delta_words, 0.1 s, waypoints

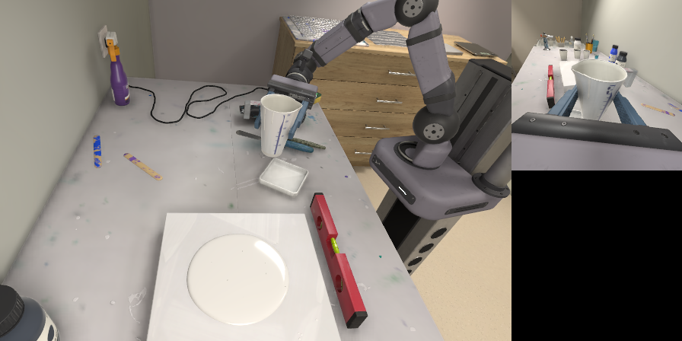R 98 402 639, -33 28 -90, -94 0 34, 77. Camera 557, 8 65 76, 99 -12 0

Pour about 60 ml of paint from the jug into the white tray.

R left 1 cw 1 close 10
